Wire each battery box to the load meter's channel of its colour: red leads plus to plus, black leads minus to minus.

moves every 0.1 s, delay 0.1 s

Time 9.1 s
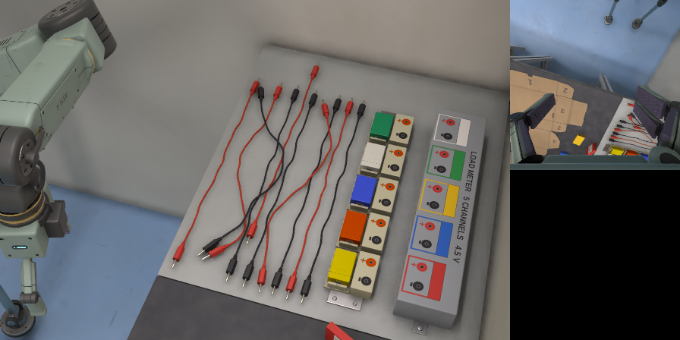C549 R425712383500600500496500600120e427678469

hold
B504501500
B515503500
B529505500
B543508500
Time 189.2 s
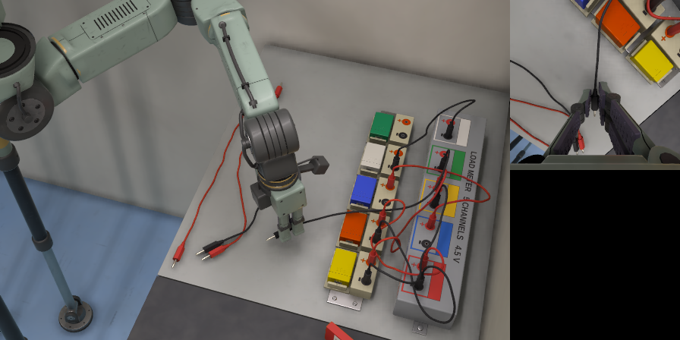C549 R512752435522597507544497410012e465687515

R517473521507496474500e485478510
R521477525505496473500e486496516
R526483531504497473500e484503522
R529489536503498473500
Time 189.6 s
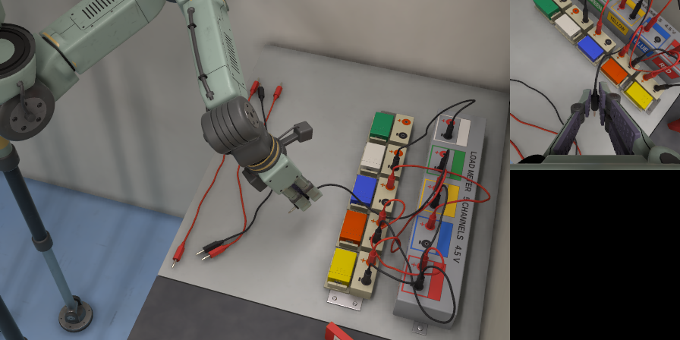C549 R520742446557580517546486412012e459683522

R530492540502500474500
R531493546501503475500
R529494549501507477500
R526495551502511479500e451516540
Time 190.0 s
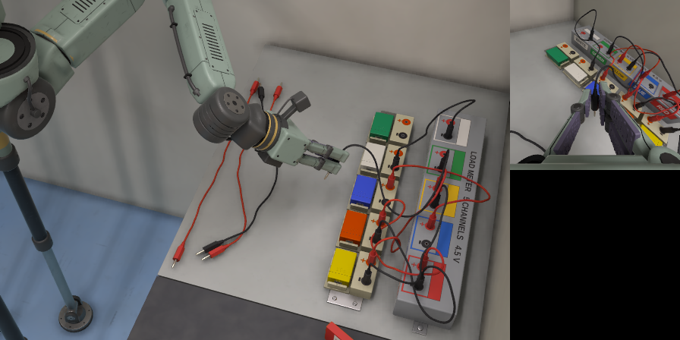C549 R533739465582555516535473410012e445686535

R523495552504514481500
R520496551506516482500
R521498551508518482500
R522500546509520483500
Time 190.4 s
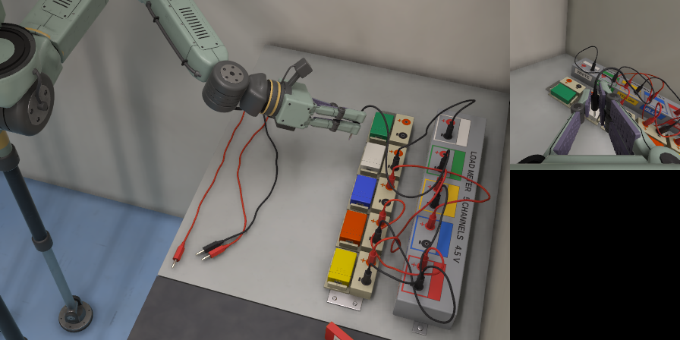C549 R542737486595530499507475403012e423696550

R527507536512520484500
R531514521513519485500
R532520507512515487500
R531520498510512489500
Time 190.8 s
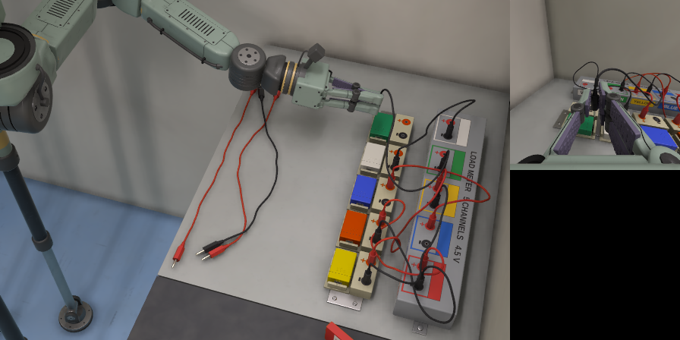C549 R554742497597512477477494403012e416718552

R527515493
R524511492502502498500
R518508494
R512508496
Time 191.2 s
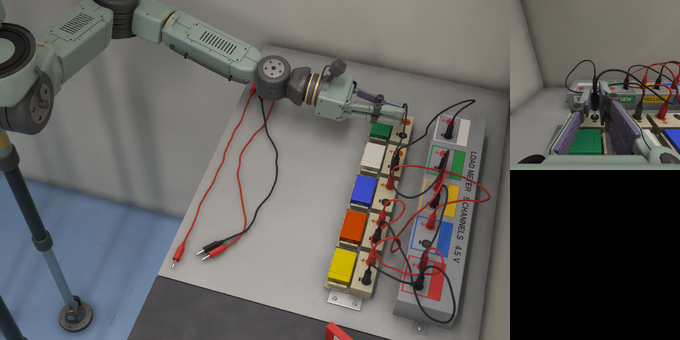C549 R564747494595508471471501404012e424729548

R506505499
hold
R500500500
hold
hold
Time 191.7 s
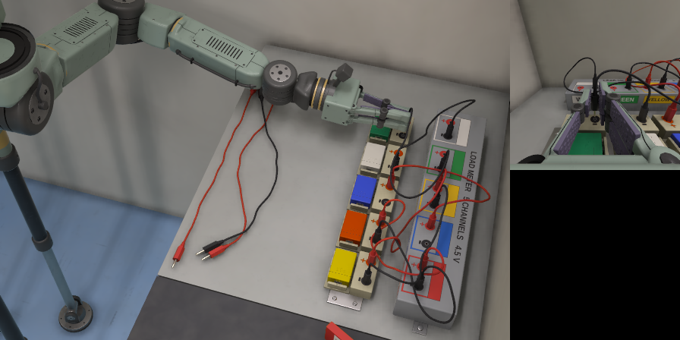C549 R566748493596508472472500404012e425730547

R500503499
R500506499
R501507499
R501506500
R500505500
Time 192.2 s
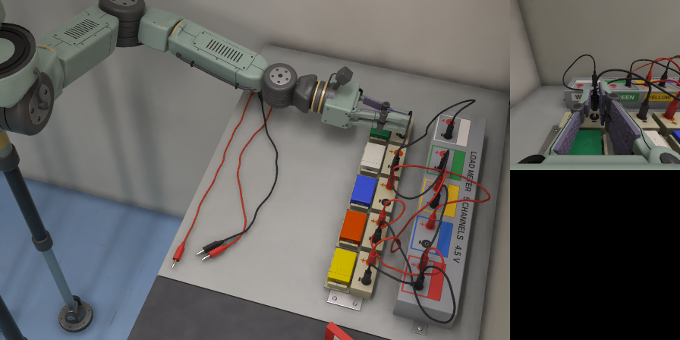C549 R566750493596508472472500404012e425733546

R500505500
R500503500
hold
hold
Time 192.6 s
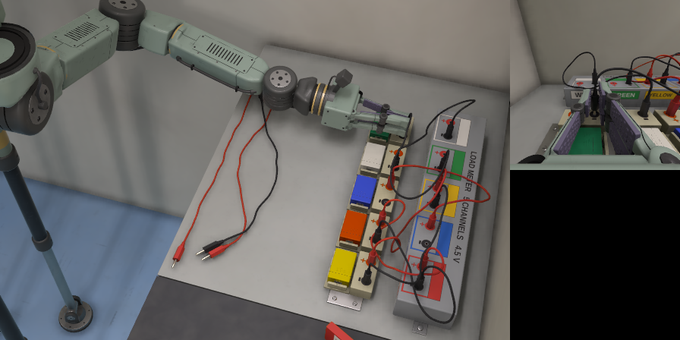C549 R566751493596508472472501404012e425734546

R500508500500500500494
R500513500500500500494
R500515500500500501494
R501517500
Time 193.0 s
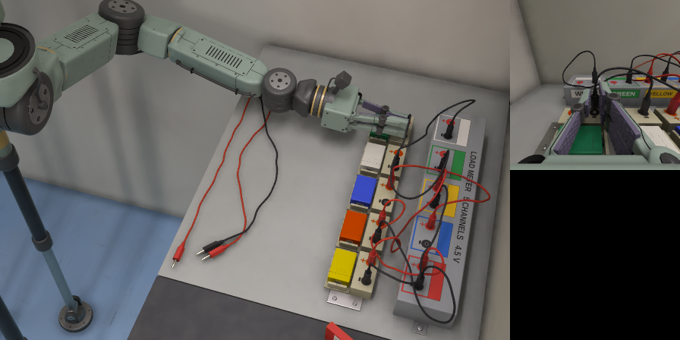C549 R566753493596506472472501404012e424738545

R501520499500500502500
R501521499
R501522499
hold
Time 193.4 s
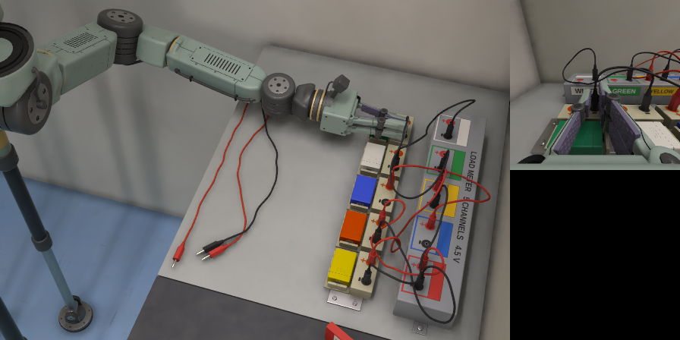C549 R565755493596504472472500404012e423744543

hold
hold
R502512499
R502506499
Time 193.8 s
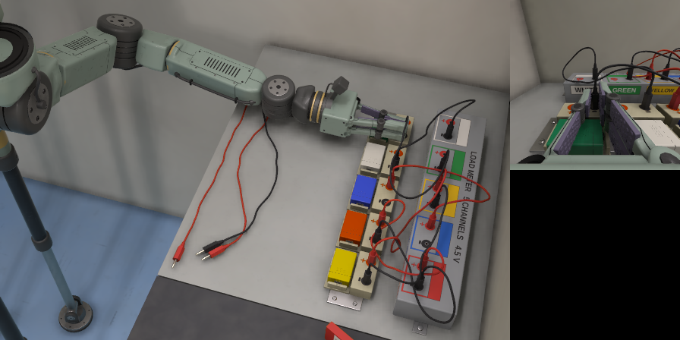C549 R566755493596504472472500404012e423743543

R501502499
R501499499
R501498499
hold
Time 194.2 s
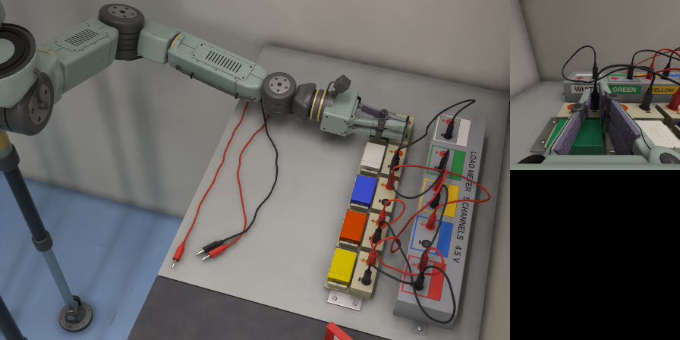C549 R566755493596507472472500404012e424738545

hold
R501498499500500500510
hold
hold
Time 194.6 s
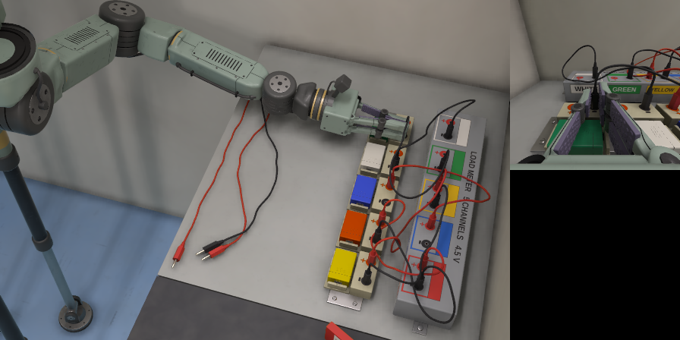C549 R566755493596508472472499404013e425737545

R500500500
hold
hold
R496499501
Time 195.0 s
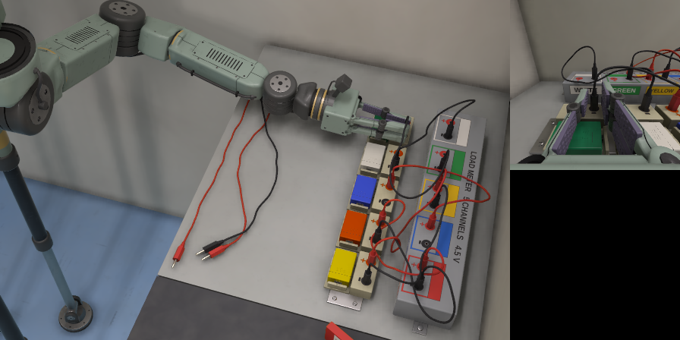C549 R566755493596508472472500404022e425737545

R489498504
R482494506502502499500
R478488507504505498500
R480483505507511497500
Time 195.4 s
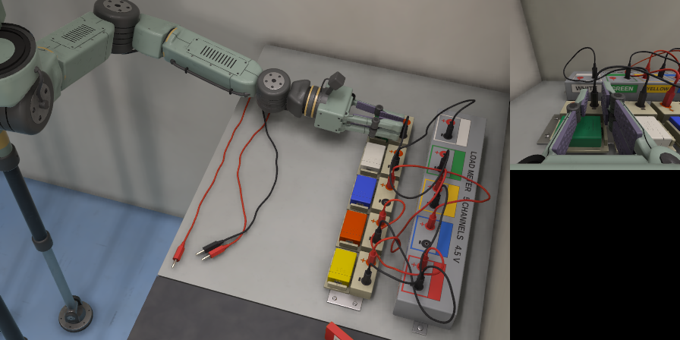C549 R560753495595507470470502405022e418735548

R484478502511517495500
R485476500513522494500
R482476499514524494500
R478479499514524495500
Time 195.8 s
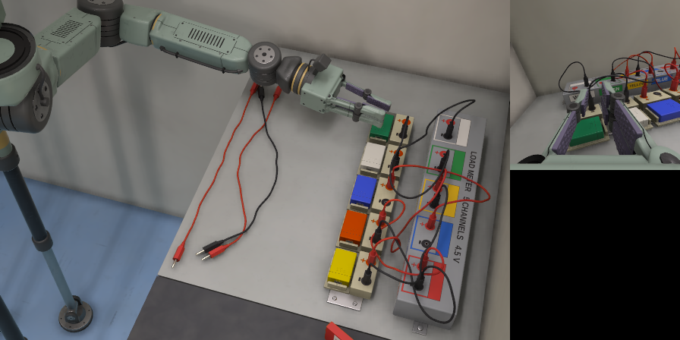C549 R553743495585508448447519417022e413735550

R474483499514524496500e500489503
R470486500514525497500e502483504
R467488500515525498500
R467491502517523500500
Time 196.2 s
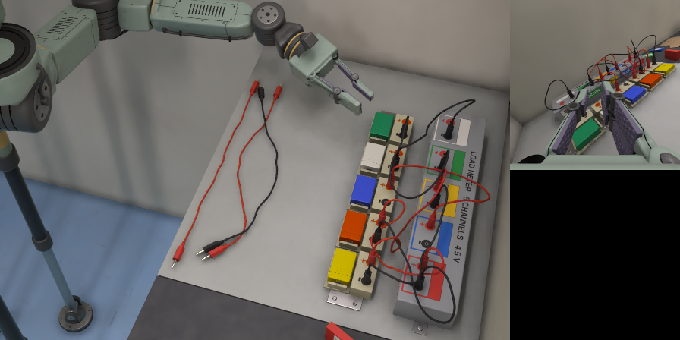C549 R541737495563518424424537446022e413728551

R466493505520521501500
R466495511522518503500
R469498518523515505500
R473502524524512506500
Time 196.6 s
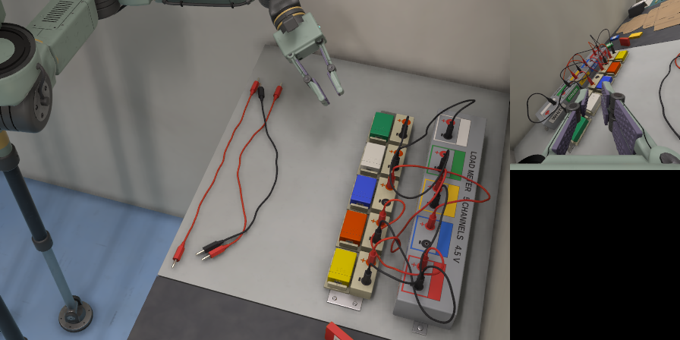C549 R527734499539543419413545482022e412712553

R477506528526509507500e499451499
R481510530527506508500e499452496
R484513530527504509500e502454493
R487517528526502509500
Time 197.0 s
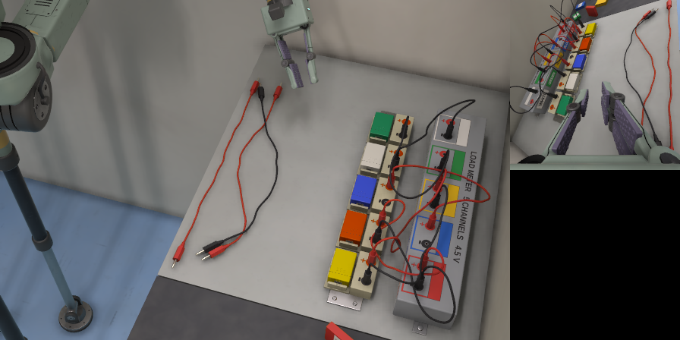C549 R517737510524574437407537508022e412693552

R488519526527501509500
R489520522528500510500
R490520518528499510500e513474488
R490520514527499509500e514486491
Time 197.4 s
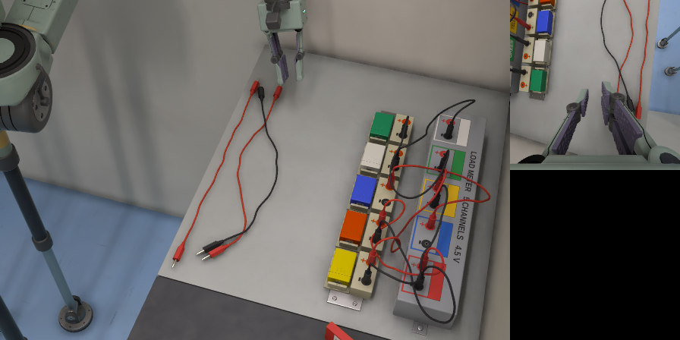C549 R512745521511595470404518520022e416679547

R489520511527499508500e514494493
R490516508522499505500e511499496
R492512506512499502500e503507502
R494508504504500501500e499509504
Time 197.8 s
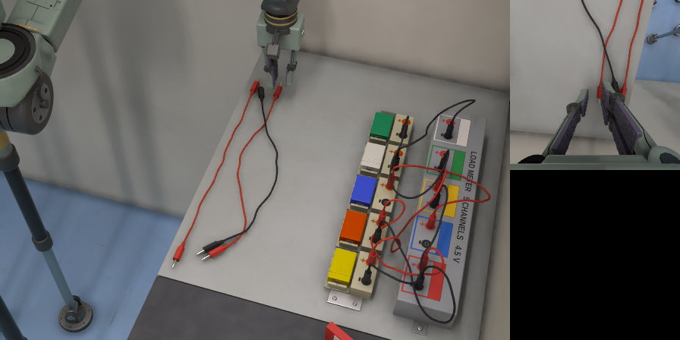C549 R507753525502600504402501521022e419679546

hold
hold
R500500500
hold
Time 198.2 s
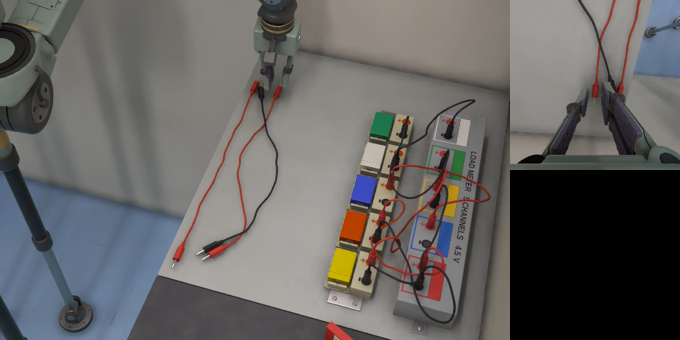C549 R506754526501600506402500522022e419680547

R500506500
R501515500500499500500
R501521499
R501519499
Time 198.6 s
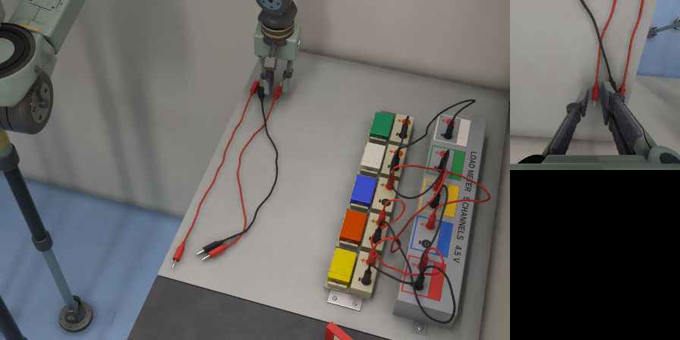C549 R507759526501600506402500521022e420683547

R500514500
R499510500
R499506500
R500503500
